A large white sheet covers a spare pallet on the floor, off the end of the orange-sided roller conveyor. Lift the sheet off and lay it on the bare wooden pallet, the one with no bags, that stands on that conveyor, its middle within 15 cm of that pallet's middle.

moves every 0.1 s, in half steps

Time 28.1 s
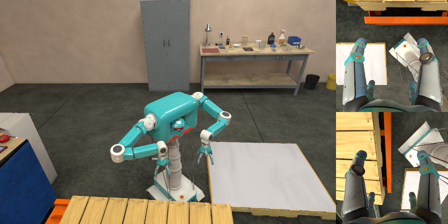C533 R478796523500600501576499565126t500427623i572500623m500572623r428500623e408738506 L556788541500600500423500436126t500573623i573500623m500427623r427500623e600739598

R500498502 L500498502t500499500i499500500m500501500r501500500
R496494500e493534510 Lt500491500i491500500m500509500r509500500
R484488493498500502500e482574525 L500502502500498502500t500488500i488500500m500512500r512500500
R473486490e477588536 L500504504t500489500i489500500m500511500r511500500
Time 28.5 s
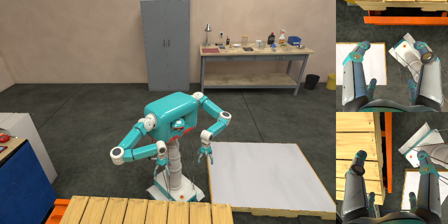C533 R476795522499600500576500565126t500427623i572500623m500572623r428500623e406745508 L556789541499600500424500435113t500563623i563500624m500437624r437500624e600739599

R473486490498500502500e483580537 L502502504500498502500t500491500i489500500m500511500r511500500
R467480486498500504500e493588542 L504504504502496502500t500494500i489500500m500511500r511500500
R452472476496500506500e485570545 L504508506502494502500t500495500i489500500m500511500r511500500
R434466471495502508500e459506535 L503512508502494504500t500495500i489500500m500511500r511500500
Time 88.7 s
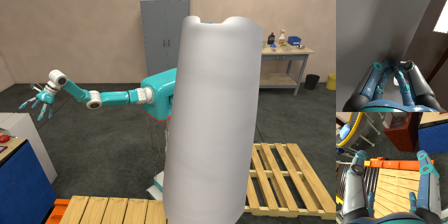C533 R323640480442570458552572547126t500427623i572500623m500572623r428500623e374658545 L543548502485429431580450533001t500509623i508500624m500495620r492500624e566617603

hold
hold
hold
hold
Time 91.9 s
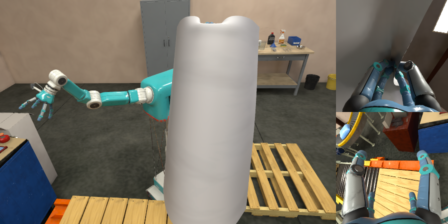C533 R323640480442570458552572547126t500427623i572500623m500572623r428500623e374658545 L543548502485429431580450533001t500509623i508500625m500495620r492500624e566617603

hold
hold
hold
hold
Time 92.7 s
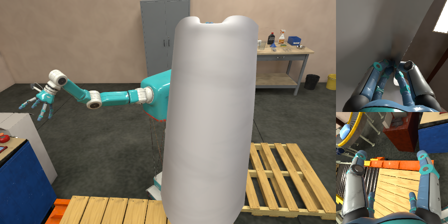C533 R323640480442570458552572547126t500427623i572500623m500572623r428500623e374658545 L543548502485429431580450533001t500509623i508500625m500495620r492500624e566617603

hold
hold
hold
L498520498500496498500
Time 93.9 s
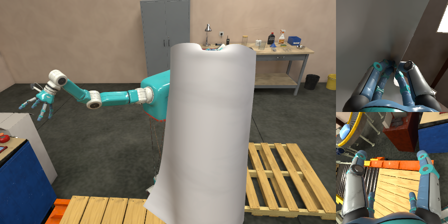C533 R323640480442570458552572547126t500427623i572500623m500572623r428500623e374658545 L550584516489434426577447536000t500509623i508500624m500495620r492500624e589613618

L529564568510502499500e533474569
L529560570510504497500e529476570
L531560570510504497500e537492565
L531562568510504499500e542502561
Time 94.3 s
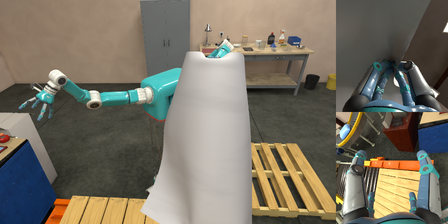C533 R323640480442570458552572547126t500427623i572500623m500572623r428500623e374658545 L558598531486440421577443530000t500509623i509500624m500495620r493500624e597609633

L531564564510502499500e530496560
L533566565508502499500e528500560
L532566562510504497500e534512555
L530572556512504497500
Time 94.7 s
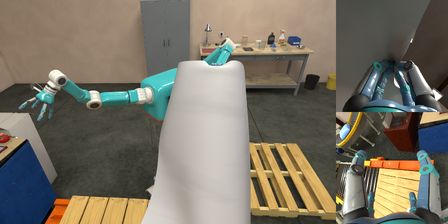C533 R323640480442570458552572547126t500427623i572500623m500572623r428500623e374658545 L564611543484446417576440524001t500509623i509500624m500495620r493500624e604610646

L530576550514504497500
L527584538518506495500
L524590524523508494500
L520590507525508494500
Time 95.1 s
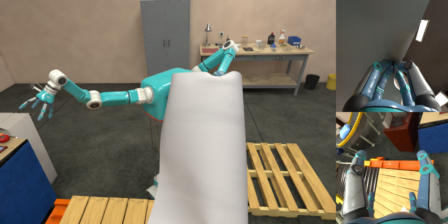C533 R323640480442570458552572547126t500427623i572500623m500572623r428500623e374658545 L571633552479460411575434511001t500509623i508500624m500495620r493500624e613617654

L516590497527508494500m500534467
L513586491527506494500
L509568489522506496500
L505554490518506495500
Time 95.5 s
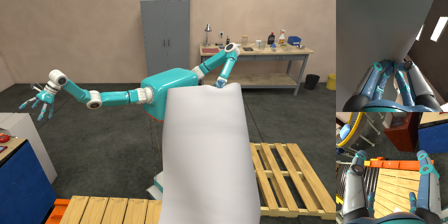C533 R323640480442570458552572547126t500427623i572500623m500572623r428500623e374658545 L574651550474478406572431496001t500509623i508500624m500495620r493500624e616621654

L504540494512504497500
L502520496506502498500
hold
L498496502500502500500
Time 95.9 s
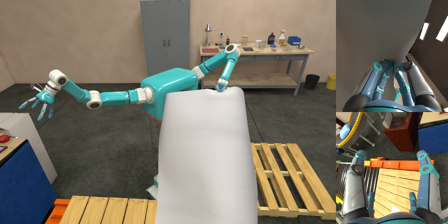C533 R323640480442570458552572547126t500427623i572500623m500572623r428500623e374658545 L574655549473482405571430492001t500509623i508500624m500495620r493500624e617623652

hold
hold
hold
hold
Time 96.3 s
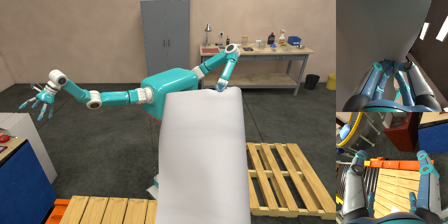C533 R323640480442570458552572547126t500427623i572500623m500572623r428500623e374658545 L574655549472482406571430492001t500509623i508500624m500495620r493500624e617623653

L500496500
L500496498
hold
hold
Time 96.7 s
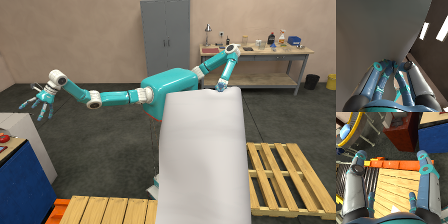C533 R323640480442570458552572547126t500427623i572500623m500572623r428500623e374658545 L575655549472482406571430492001t500509623i508500624m500495620r493500624e617623652

hold
hold
hold
L498496502
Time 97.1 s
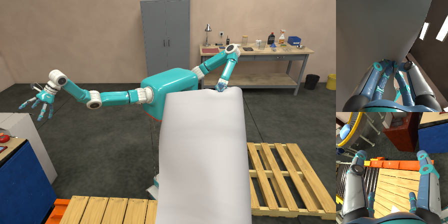C533 R323640480442570458552572547126t500427623i572500623m500572623r428500623e374658545 L575655549472482406571430492001t500509623i508500624m500495620r493500624e617623652

hold
hold
hold
hold
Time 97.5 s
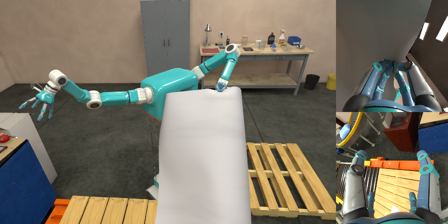C533 R323640480442570458552572547126t500427623i572500623m500572623r428500623e374658545 L574655549472482406571430492001t500509623i508500624m500495620r493500624e617623652

hold
hold
hold
hold
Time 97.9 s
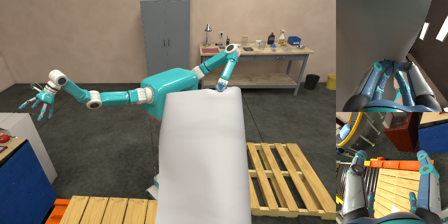C533 R323640480442570458552572547126t500427623i572500623m500572623r428500623e374658545 L574655549472482406571430492001t500509623i508500624m500495620r493500624e617623652

hold
hold
hold
hold
hold
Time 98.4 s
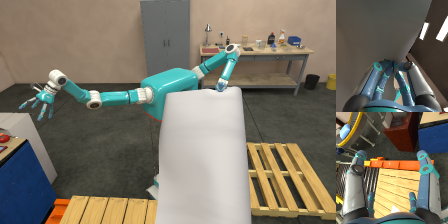C533 R323640480442570458552572547126t500427623i572500623m500572623r428500623e374658545 L574655549472482406571430492001t500509623i508500624m500495620r493500624e617623652

hold
hold
hold
hold
hold
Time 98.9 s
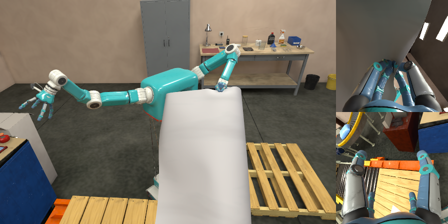C533 R323640480442570458552572547126t500427623i572500623m500572623r428500623e374658545 L574655549472482406571430492001t500509623i508500624m500495620r493500624e617623652

L492494499502508500500
L484490497504514500500
L476486494506520498500
L471484492506524496500
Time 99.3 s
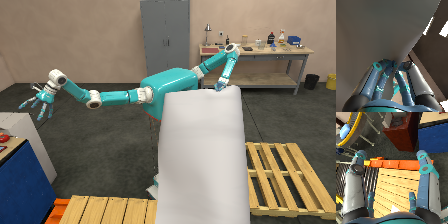C533 R323640480442570458552572547126t500427623i572500623m500572623r428500623e374658545 L570653548462486409569430482001t500509623i508500624m500495620r493500624e617623653

L469484490506526496500
L469486492506526498500
L467486492506526498500t500470475
L465486491506526496500m500535466
